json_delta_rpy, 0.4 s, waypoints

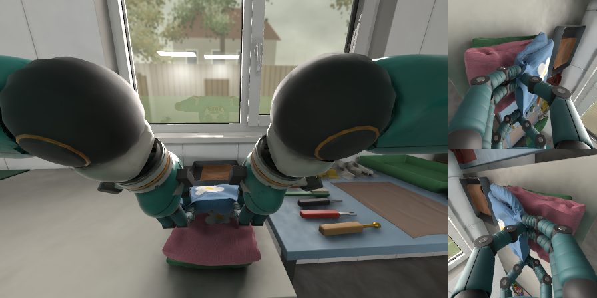R 462 -36 906, 62 15 -77, -77 -1 -63, 0, tips 0 -3 141, 12 7 144, -12 7 145. L 463 75 903, 64 -10 -76, 77 2 64, 0, tips 0 5 143, 12 -10 145, -12 -9 145. Base. Head 0 15. Camera 202 0 1086, 97 0 -26, 0 -100 0

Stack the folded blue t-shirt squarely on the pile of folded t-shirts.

{"right": {"position": {"x": -7.3, "y": -0.5, "z": -19.4}, "rotation": {"roll": 0.0, "pitch": -2.0, "yaw": -0.1}, "thumb": {"thumb_x": 0.0, "thumb_y": 16.4, "thumb_z": -9.9}, "index": {"index_x": 0.0, "index_y": -14.5, "index_z": -7.4}, "middle": {"middle_x": 0.0, "middle_y": -14.8, "middle_z": -7.1}}, "left": {"position": {"x": -7.9, "y": 0.0, "z": -19.1}, "rotation": {"roll": 0.0, "pitch": -1.9, "yaw": 0.0}, "thumb": {"thumb_x": 0.0, "thumb_y": -18.8, "thumb_z": -11.1}, "index": {"index_x": 0.0, "index_y": 16.8, "index_z": -8.2}, "middle": {"middle_x": 0.0, "middle_y": 14.9, "middle_z": -7.4}}, "base": {"forward": 0.0, "left": 0.2, "turn_left": 0.0}, "head": {"pan": 0.1, "tilt": 0.0}}
